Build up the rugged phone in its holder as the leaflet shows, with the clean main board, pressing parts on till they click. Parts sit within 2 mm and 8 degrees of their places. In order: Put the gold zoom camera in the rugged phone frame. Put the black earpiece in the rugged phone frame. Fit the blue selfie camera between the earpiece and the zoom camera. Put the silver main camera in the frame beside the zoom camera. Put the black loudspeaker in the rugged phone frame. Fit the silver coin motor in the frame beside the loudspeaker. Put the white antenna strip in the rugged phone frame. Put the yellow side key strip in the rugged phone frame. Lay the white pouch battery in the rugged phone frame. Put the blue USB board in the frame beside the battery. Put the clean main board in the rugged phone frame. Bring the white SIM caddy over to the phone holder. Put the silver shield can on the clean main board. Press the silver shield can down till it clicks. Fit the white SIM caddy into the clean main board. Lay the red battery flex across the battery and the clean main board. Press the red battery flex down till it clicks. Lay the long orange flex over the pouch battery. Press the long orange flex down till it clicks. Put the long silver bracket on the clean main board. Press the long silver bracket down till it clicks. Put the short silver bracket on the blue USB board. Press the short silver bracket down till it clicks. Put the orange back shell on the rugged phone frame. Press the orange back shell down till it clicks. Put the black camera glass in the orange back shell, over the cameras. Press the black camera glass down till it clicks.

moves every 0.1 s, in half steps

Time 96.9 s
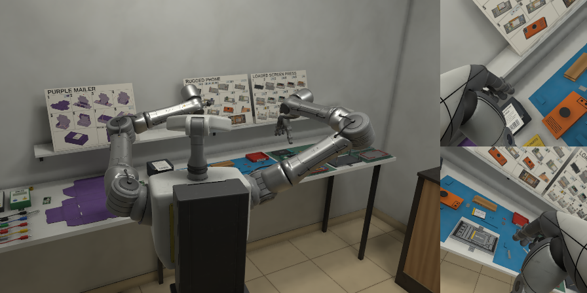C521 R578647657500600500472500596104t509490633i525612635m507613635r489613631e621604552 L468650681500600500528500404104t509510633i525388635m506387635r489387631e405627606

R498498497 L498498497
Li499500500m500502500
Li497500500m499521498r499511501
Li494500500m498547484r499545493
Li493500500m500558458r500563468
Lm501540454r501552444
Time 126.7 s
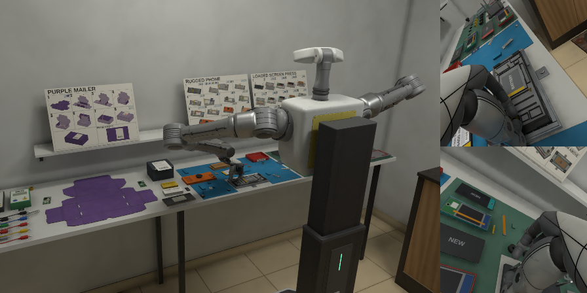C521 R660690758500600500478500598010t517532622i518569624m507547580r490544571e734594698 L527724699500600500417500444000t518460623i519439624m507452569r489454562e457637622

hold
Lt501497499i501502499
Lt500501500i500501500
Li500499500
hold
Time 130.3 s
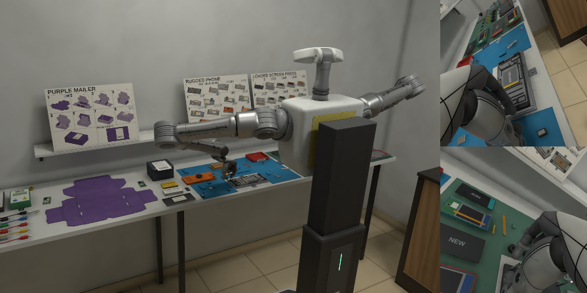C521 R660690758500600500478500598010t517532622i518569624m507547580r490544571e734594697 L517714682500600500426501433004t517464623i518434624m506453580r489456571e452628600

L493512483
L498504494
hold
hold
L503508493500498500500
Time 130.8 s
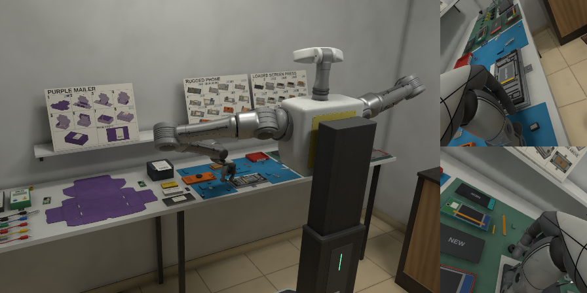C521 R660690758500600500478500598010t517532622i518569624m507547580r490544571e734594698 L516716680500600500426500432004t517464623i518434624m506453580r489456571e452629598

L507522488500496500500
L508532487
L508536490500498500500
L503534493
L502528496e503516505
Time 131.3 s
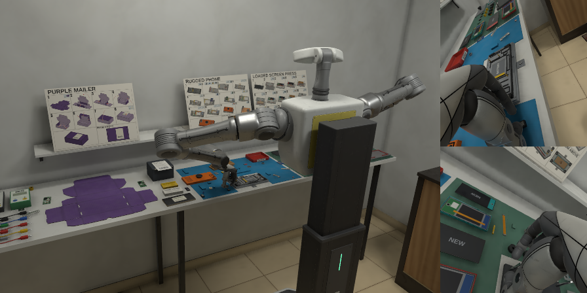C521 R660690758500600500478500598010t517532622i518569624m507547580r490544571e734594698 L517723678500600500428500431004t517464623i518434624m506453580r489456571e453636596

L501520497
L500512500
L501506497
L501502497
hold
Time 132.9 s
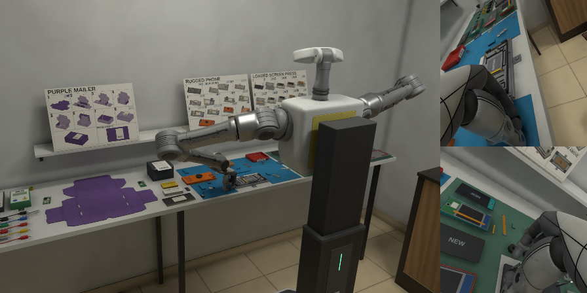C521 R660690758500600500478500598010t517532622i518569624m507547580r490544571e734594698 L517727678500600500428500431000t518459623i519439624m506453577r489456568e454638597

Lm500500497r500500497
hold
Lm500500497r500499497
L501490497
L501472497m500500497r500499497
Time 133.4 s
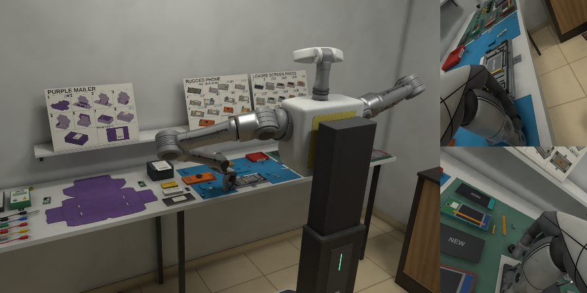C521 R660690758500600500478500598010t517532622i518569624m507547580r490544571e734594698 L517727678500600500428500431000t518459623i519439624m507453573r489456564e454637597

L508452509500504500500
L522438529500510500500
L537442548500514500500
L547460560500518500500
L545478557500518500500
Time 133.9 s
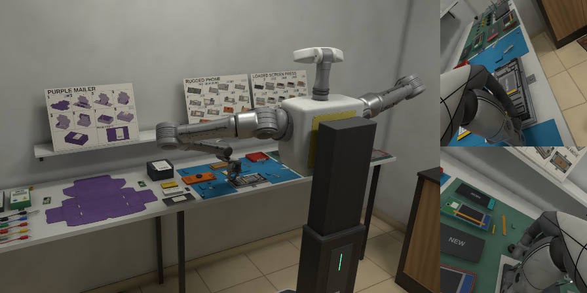C521 R660690758500600500478500598010t517532622i518569624m507547580r490544571e734594698 L524714687500600500422500438000t518459623i519439624m507453570r489455562e453631609

L533488543500516500500
L519494526500510500500
hold
hold
hold
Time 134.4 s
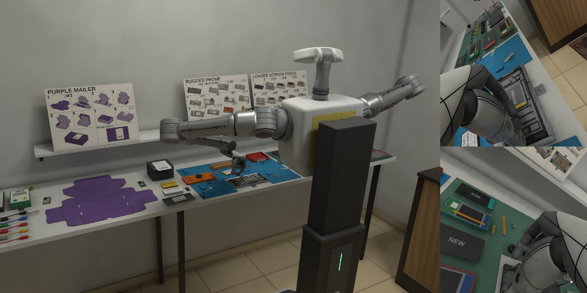C521 R660690758500600500478500597010t517532622i518569624m507547580r490544571e734594697 L529712694500600500417500444000t518459623i519439625m507453570r489455562e455630618

hold
L504510495
L508522490
L507532486
L506534487
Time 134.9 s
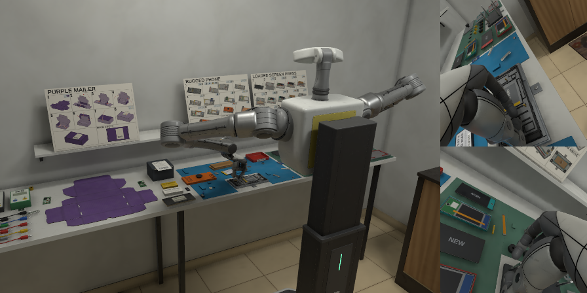C521 R660690758500600500478500598010t517532622i518569624m507547580r490544571e734594697 L530716692500600500417500444000t518459623i519439625m507453570r489455562e455634618

L504532492
L501526497
L499520498
L501514497
L502506499
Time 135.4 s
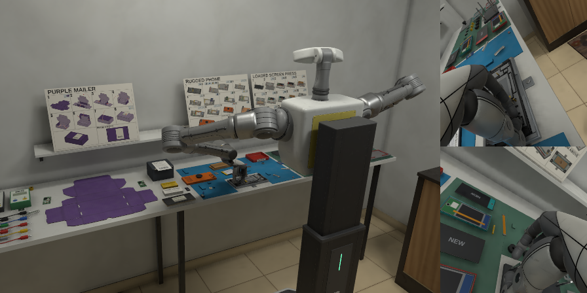C521 R660690758500600500478500598010t517532622i518569624m507547580r490544571e734594697 L531723692500600500417500444000t518459623i519439624m507453570r489455562e456639617

L502502499
L501500502
L498500501
L497500499
L496498498
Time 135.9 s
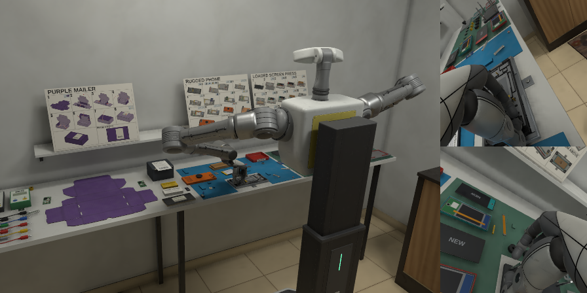C521 R660690758500600500478500598010t517532622i518569624m507547580r490544571e734594698 L531724692500600500417500444000t518459623i519440624m507453570r489455562e457639618

L495498496
L497498495
L501500494
L503500493
L504498495
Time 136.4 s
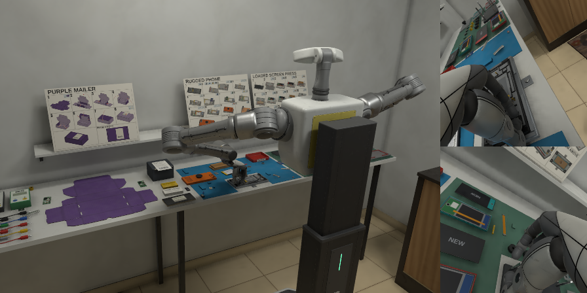C521 R660690758500600500478500598010t517532622i518569624m507547580r490544571e734594697 L530724691500600500417500444000t518459623i519440624m507453570r489455562e456639617

L504498499
hold
L501500502
L500500500
L499500498
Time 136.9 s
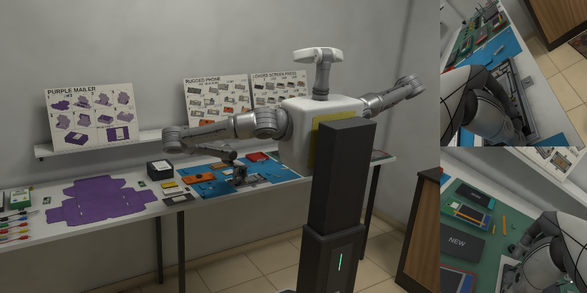C521 R660690758500600500478500597010t517532622i518569624m507547580r490544571e734594698 L531724692500600500417500444000t518459623i519440624m507453570r489455562e457640617

hold
L499502498
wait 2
Lt501495498i501504498m500499499r500499500
Lt500498499i500501499m500499500r500499500
Lt500501500i500499500m500501500r500501500
Lm500501501r500501500
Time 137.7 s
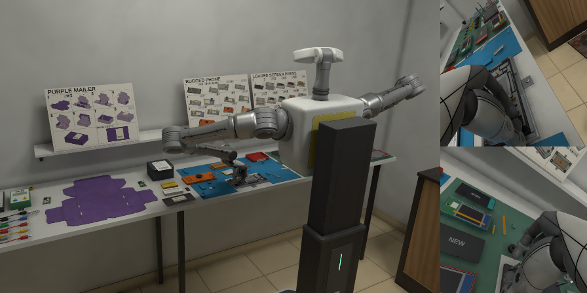C521 R660690758500600500478500598010t517532622i518569624m507547580r490544571e734594698 L531724692500600500417500444000t518460623i519439624m507453570r489455562e457640617

Lt500501500i500499500
Lt500502500i500498500
Lt499504500i499496500
Lt499506500i499496500m500500503r500501503
Lt499504500m500500506r500501506
Lt500501500m500500506r500501506
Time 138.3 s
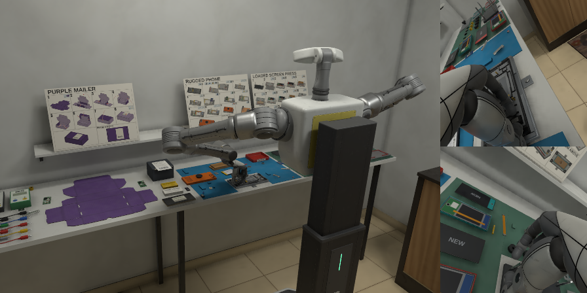C521 R660690758500600500478500598010t517532622i518569624m507547580r490544571e734594697 L531724692500600500417500444005t517466623i518434624m507453575r489456566e457640617

L499496498t500499500m500500505r500500505
L499486498r500500504
L499474498m500500502
L497460502m500499502
L493452507
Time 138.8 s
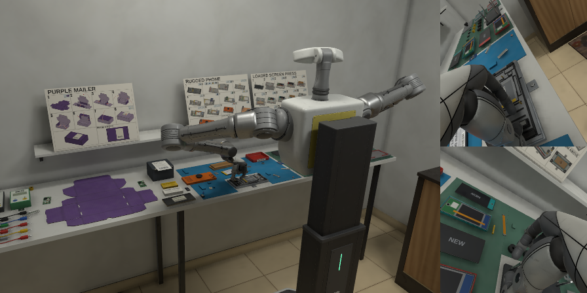C521 R660690758500600500478500598010t517532622i518569624m507547580r490544571e734594697 L530718692500600500417500444005t517465623i518434624m507453579r489456571e456636617

L489456512
L490466514m500500501
L494482509
hold
hold
hold
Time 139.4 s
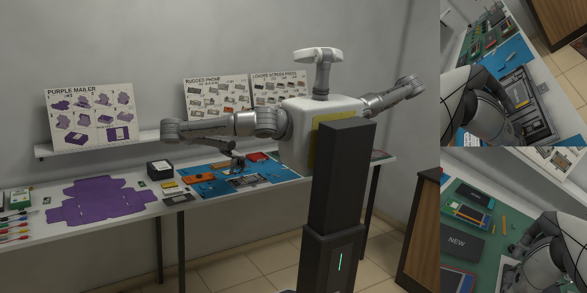C521 R660690758500600500478500598010t517532622i518569624m507547580r490544571e734594697 L528712695500600500417500444005t517465623i518434624m507453580r489456571e455630619

L491496494500488500500
L483494489499476498500
L473494484502460499500
L463496481500448500500
L456498477500436500500
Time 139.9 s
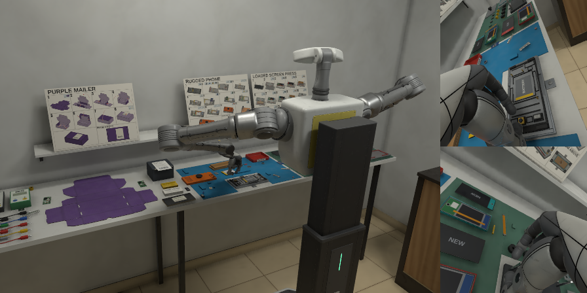C521 R660690758500600500478500597010t517532622i518569624m507547580r490544571e734594697 L524711693500600500431500428005t517465623i518434624m507453580r489456571e454636608

L447500475501428502500
L447500475501426502500
L447502475501424502500e516546437
L447504475501424502500
L447504475501424502500
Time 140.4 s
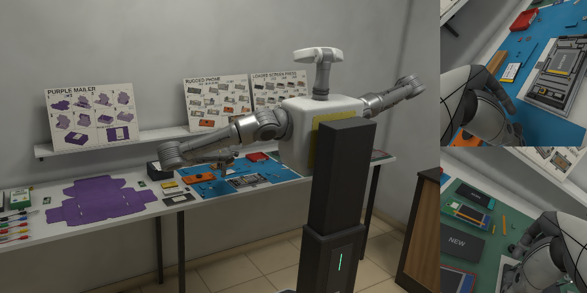C521 R660690758500600500478500598010t517532622i518569624m507547580r490544571e734594698 L509712687501600499496499400005t517465623i518434624m507453580r489456571e457648589

L447506475501424502500
L450508476499426503500
L454510478499432503500
L461510481499442503500e518536502
L471512486499458503500
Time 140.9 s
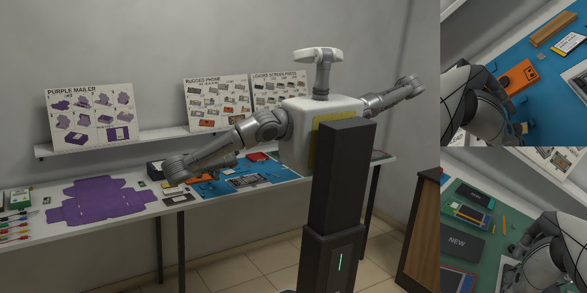C521 R660690758500600500478500598010t517532622i518569624m507547580r490544571e734594698 L498713682502600500551500414005t517465623i518434624m507453580r489456571e463659584

L482514491499472503500
L491510494498486501500
hold
hold
hold
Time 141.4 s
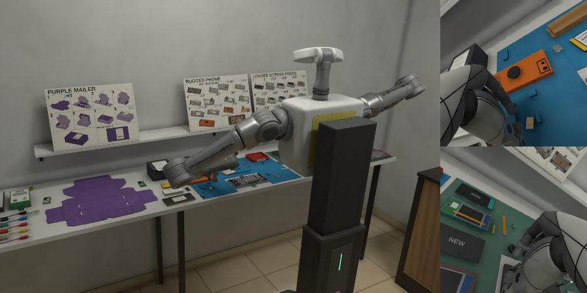C521 R660690758500600500478500598010t517532622i518569624m507547580r490544571e734594698 L494716680501600500565499424005t517465623i518434624m507453580r489456571e465662584

L497496495501512502500
L493492493501528502500
L488492489500548500500
L486494486500562500500
L482496483500576500500
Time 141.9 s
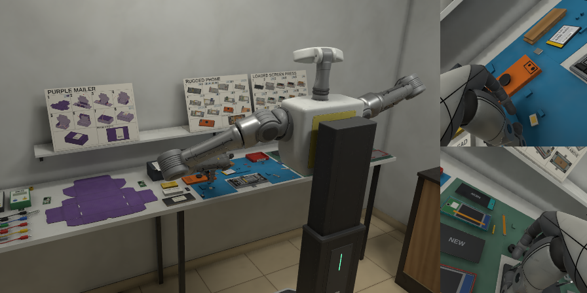C521 R660690758500600500478500598010t517532622i518569624m507547580r490544571e734594698 L492715678499600499532500405005t517465623i518434624m507453580r489456571e460651578

L482496483499584498500
L481496482501588497500e469380497
L479498483501586497500
L481496486501576497500
L485496488501566497500
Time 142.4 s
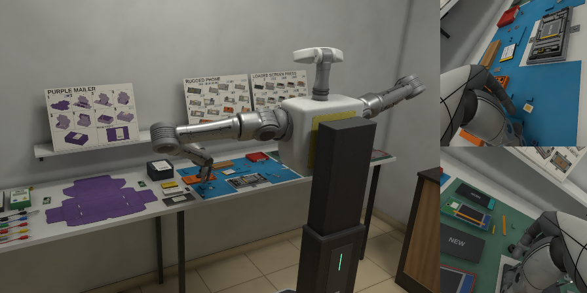C521 R660690758500600500478500598010t517532622i518569624m507547580r490544571e734594698 L487715675499600499460499409005t517465623i518434624m507453580r489456571e453623579

L485498488501558497500
L483498489499554498500
L483500489499550498500e496460551
L492500491499548498500e498492533
L499502491499540498500e498512526
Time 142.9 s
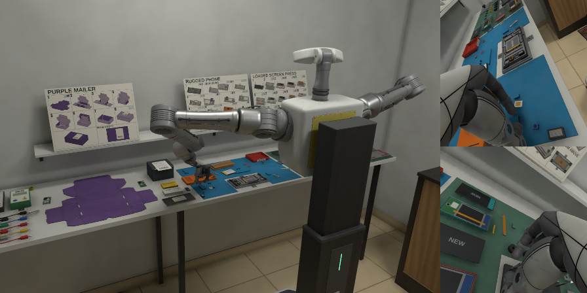C521 R660690758500600500478500597010t517532622i518569624m507547580r490544571e734594697 L484715672499600501423500436005t517465623i518434624m507453580r489456571e451609591

L498500494499530498500e498514518
hold
hold
hold
hold
hold
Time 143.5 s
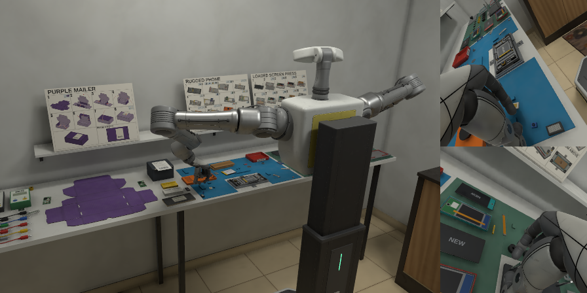C521 R660690758500600500478500598010t517532622i518569624m507547580r490544571e734594698 L483716672500600500417500444005t517465623i518434624m507453580r489456571e451611593

L502504496500508500500
L506510494500516500500
L507514493500522500500
L508518490500526500500
L506526491498524501500
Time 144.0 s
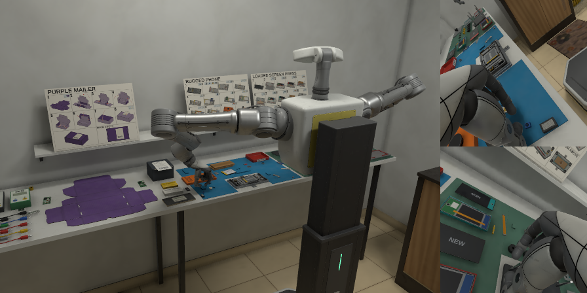C521 R660690758500600500478500598010t517532622i518569624m507547580r490544571e734594698 L485719670500600500409500459005t517465623i518434624m507453580r489456571e451614595

L507530493498520501500
L504530495500512500500
L502526496
L501520497
L501514497
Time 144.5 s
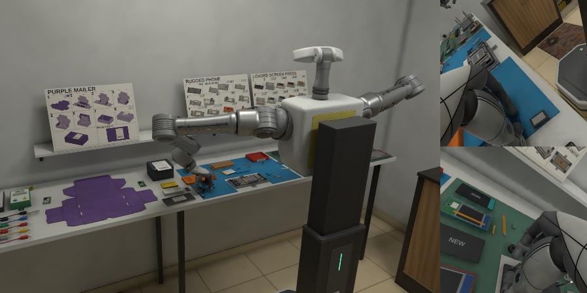C521 R660690758500600500478500598010t517532622i518569624m507547580r490544571e734594698 L485726670500600500406500465005t517465623i518434624m507453580r489456571e451620598

hold
hold
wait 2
Lt500497500i500502500
Lt501494500i501506500
Lt501494500
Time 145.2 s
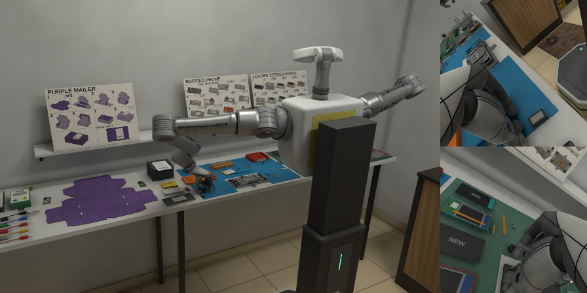C521 R660690758500600500478500598010t517532622i518569624m507547580r490544571e734594698 L485727670500600500406500465000t518461623i519438624m507453580r489456571e451620598

Lt501494499i501506499
Lt501494499i500506499
Lt500498499i500502499
Lt501495498i501505498m500500498r500500498
Lt501494498i501505497m500500496r500500497
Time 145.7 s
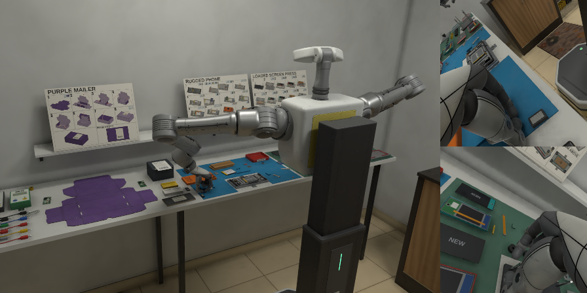C521 R660690758500600500478500598010t517532622i518569624m507547580r490544571e734594698 L485727670500600500406500465000t518458623i519440624m507453579r489456570e451620598

Lt501494498i501506497r500500497
L502496499m500500497r500500497
L502480499m500500497r500500497
L507462503m500500497r500500497e497472499
L531452518500496500500m500500497r500499497
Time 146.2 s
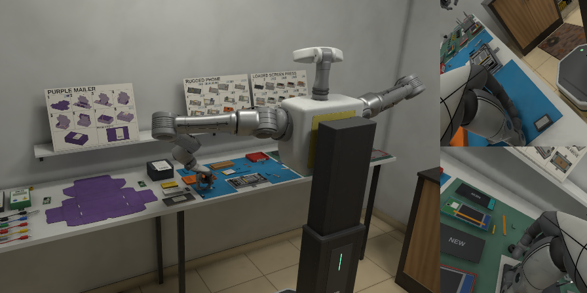C521 R660690758500600500478500598010t517532622i518569624m507547580r490544571e734594698 L486723670500600500406500465000t518458623i519440624m507453574r489456566e451618598

L559450538500490500500m500500497r500499497
L583458553500486500500
L597472563500484500500m500499498r500499498
L605482567500482500500
L607486566502482499500
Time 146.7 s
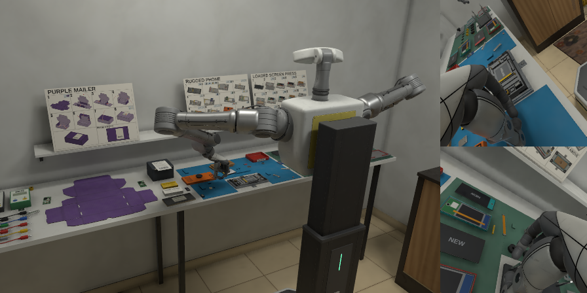C521 R660690758500600500478500598010t517532622i518569624m507547580r490544571e734594697 L510714686499600499412499452000t518458623i519440624m507452570r489454562e451616609

L598490560502484499500
L584494550502486499500e515544555
L563496537504490499500
L543498524504492499500
L522500512
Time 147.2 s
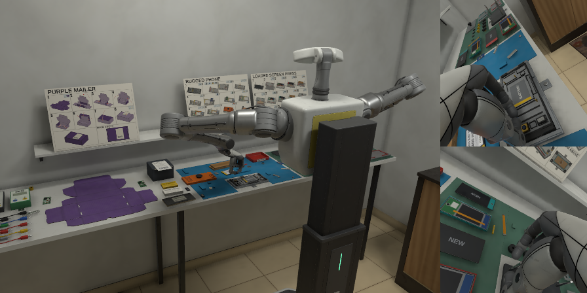C521 R660690758500600500478500597010t517532622i518569624m507547580r490544571e734594697 L527713697499600499417499444000t518458623i519440624m507452570r489454562e455626622

hold
hold
hold
L503510493
L505522489
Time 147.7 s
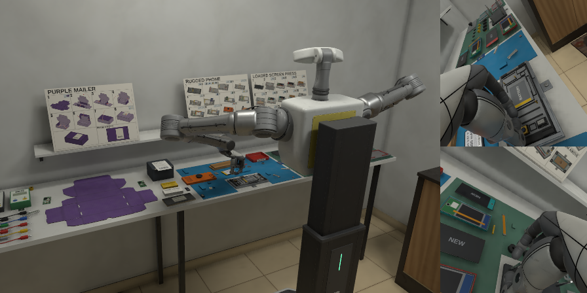C521 R660690758500600500478500598010t517532622i518569624m507547580r490544571e734594697 L528714697500600500417500444000t518458623i519440624m507452570r489454562e455628622

L506532487
L504534488
L502532492
L501528494
L501520497
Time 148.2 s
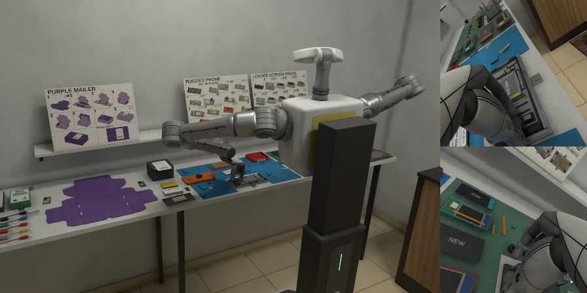C521 R660690758500600500478500598010t517532622i518569624m507547580r490544571e734594697 L528722695500600500417500444000t518458623i519440624m507452570r489454562e456634621

L499514498
L500506500
L503502501
hold
L498500501
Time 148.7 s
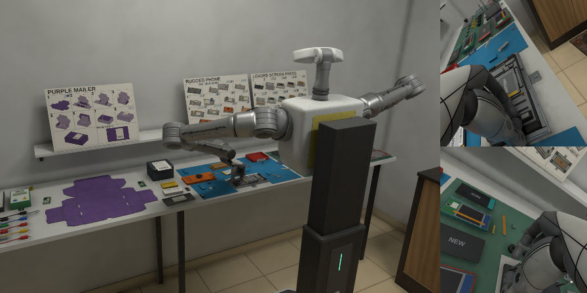C521 R660690758500600500478500598010t517532622i518569624m507547580r490544571e734594697 L529724696500600500417500444000t518458623i519441624m507452570r489454562e457636622

L497498499
L496498498
L497500495
L497500492
L500500493
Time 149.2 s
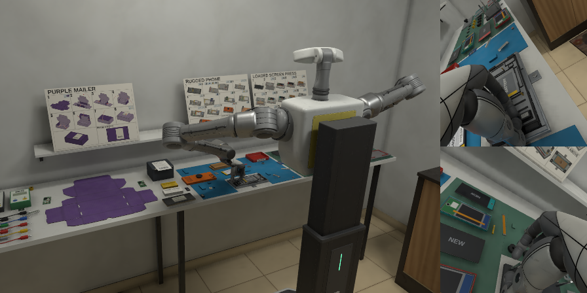C521 R660690758500600500478500598010t517532622i518569624m507547580r490544571e734594697 L528724695500600500417500444000t518458623i519440624m507452570r489454562e457636621

L503500493
L504500495
L503500498
L503498501
L501498502
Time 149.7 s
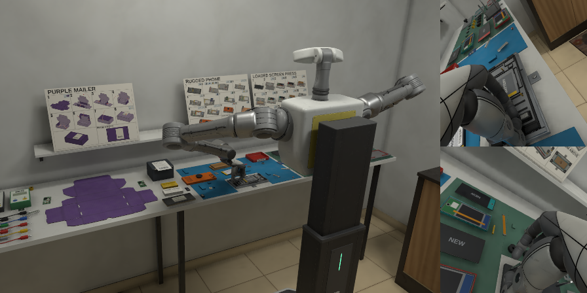C521 R660690758500600500478500598010t517532622i518569624m507547580r490544571e734594697 L529724695500600500417500444000t518458623i519441624m507452570r489454562e457636621

hold
L499500498
L498502497
hold
hold
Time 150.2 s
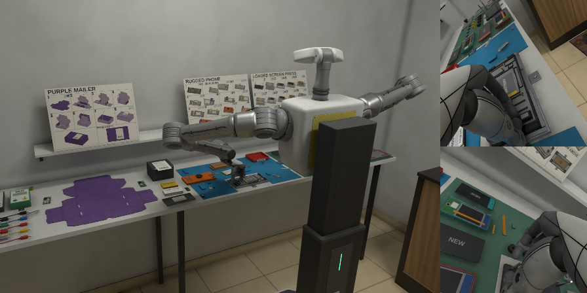C521 R660690758500600500478500598010t517532622i518569624m507547580r490544571e734594697 L529724695500600500417500444000t518458623i519441624m507452570r489454562e457636621

L499502498t500497499i500503499
Lt500499500i500501500
Lt500501500i500499500
hold
Lt500502500i500498500
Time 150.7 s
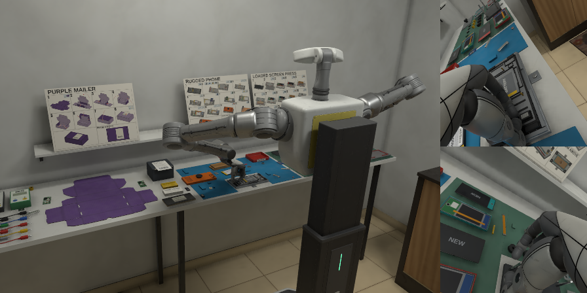C521 R660690758500600500478500598010t517532622i518569624m507547580r490544571e734594698 L529724695500600500417500444000t518459623i519440624m507452570r489454562e457636621

Lt500502500i500498500
Lt499507500i499494500m500500501
Lt499508500i499496500m500501505r500501504
Lm500500506r500502507
Lt500501500m500501506r500502507
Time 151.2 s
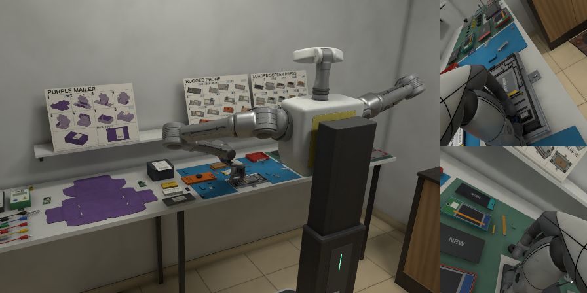C521 R660690758500600500478500598010t517532622i518569624m507547580r490544571e734594697 L528724695500600500417500444006t517466622i519436624m507453575r489456567e457636621

L501494497t500498500i500498500m499500505r500501505
L501482497
L498466501m500500502r500500502
L493454507i500501500
L491452511m500500501
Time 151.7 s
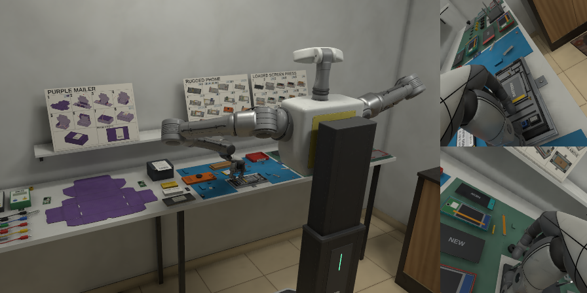C521 R660690758500600500478500598010t517532622i518569624m507547580r490544571e734594697 L528717697500600500417500444004t517464622i519434624m507453580r489457571e456632621

L490460514
L491474511
hold
hold
hold
